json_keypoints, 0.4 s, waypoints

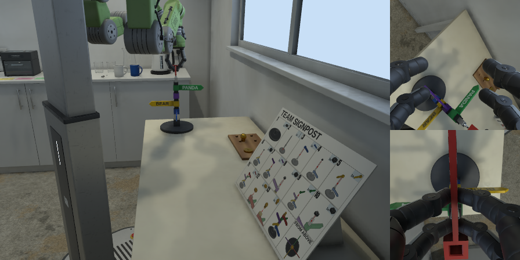R 408 121 313, 0 0 -100, -83 56 0, 0, tips 19 -8 146, 18 7 146, -18 7 145, -18 -8 145. L 582 350 409, 37 -46 -81, 24 -79 56, 55, tips 18 36 146, 18 -36 146, -18 -36 147, -18 36 146. Base. Camera -398 -1081 538, 57 75 -34, 79 -61 0
{"right": {"points": [408.3, 121.9, 433.3, 416.3, 115.9, 313.3, 399.8, 127.1, 313.3], "thumb": [18.6, -7.9, 145.6], "index": [18.4, 7.2, 146.0], "middle": [-18.4, 7.4, 145.5], "ring": [-18.4, -7.8, 145.3]}, "left": {"points": [538.1, 406.0, 505.9, 591.2, 320.6, 430.3, 572.8, 380.1, 387.8], "thumb": [18.5, 35.5, 146.2], "index": [18.4, -35.9, 146.4], "middle": [-18.4, -35.7, 146.6], "ring": [-18.4, 35.5, 146.5]}, "base": [0.0, 0.0, 0.000]}

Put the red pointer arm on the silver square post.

{"right": {"points": [411.1, 121.2, 424.4, 416.9, 115.3, 304.2, 400.3, 126.5, 304.6], "thumb": [18.6, 19.1, 129.5], "index": [18.4, -32.6, 117.5], "middle": [-18.4, -30.6, 117.5], "ring": [-18.4, 28.2, 119.3]}, "left": {"points": [538.0, 405.9, 506.0, 591.2, 320.5, 430.4, 572.7, 380.3, 387.7], "thumb": [18.4, 35.5, 146.2], "index": [18.4, -35.6, 146.4], "middle": [-18.4, -35.6, 146.6], "ring": [-18.4, 35.3, 146.5]}, "base": [0.0, -0.2, 0.000]}
